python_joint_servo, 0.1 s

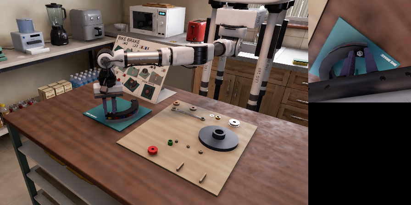R joints -2 95 96 48 83 89 84, 877 -256 63, 0 0 -100, 77 -64 0, 22. Torso joints 661. Base. Camera 1441 361 536, -73 -51 -46, -58 81 2
arm.servo_j([-0.032, 1.653, 1.669, 0.835, 1.447, 1.554, 1.466])
arm.gripper.move(0.022)
torso.move(0.661)
base.move(0.000, 0.000, 0.000)

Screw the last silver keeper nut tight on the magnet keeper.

arm.servo_j([-0.030, 1.659, 1.681, 0.832, 1.434, 1.550, 0.944])
